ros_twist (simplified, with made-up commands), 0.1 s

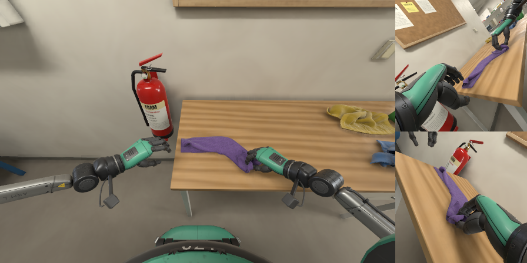R 370 -210 839, 28 20 -94, 75 56 34, 5, tips 15 37 124, 21 58 125, 4 57 125, -13 57 122, -28 59 109. L 381 130 885, 38 -47 -79, -51 61 -61, 44, tips 15 -18 124, 21 -77 125, 4 -76 125, -12 -77 121, -27 -78 109. Base. Head 0 43. Camera 126 0 1316, 66 0 -75, 0 -100 0

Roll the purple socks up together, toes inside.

right_twist: {linear: {x: 0.000, y: 0.000, z: 0.000}, angular: {x: 0.00, y: 0.00, z: 0.00}}
right_gripper: {position: 0.000}
right_thumb: {thumb_x: -0.002, thumb_y: 0.020, thumb_z: 0.001}
right_index: {index_x: 0.000, index_y: -0.026, index_z: 0.002}
right_middle: {middle_x: 0.000, middle_y: -0.010, middle_z: 0.001}
right_ring: {ring_x: 0.000, ring_y: -0.014, ring_z: -0.009}
right_little: {little_x: 0.009, little_y: -0.014, little_z: 0.001}
left_twist: {linear: {x: 0.000, y: 0.000, z: 0.000}, angular: {x: 0.00, y: 0.00, z: 0.00}}
left_gripper: {position: 0.044}
left_thumb: {thumb_x: 0.000, thumb_y: 0.000, thumb_z: 0.000}
left_index: {index_x: 0.000, index_y: 0.000, index_z: 0.000}
left_middle: {middle_x: 0.000, middle_y: 0.000, middle_z: 0.000}
left_ring: {ring_x: 0.000, ring_y: 0.000, ring_z: 0.000}
left_little: {little_x: 0.000, little_y: 0.000, little_z: 0.000}
cmd_vel: {linear: {x: 0.000, y: 0.000}, angular: {z: 0.00}}
head: {pan: 0.00, tilt: 0.00}
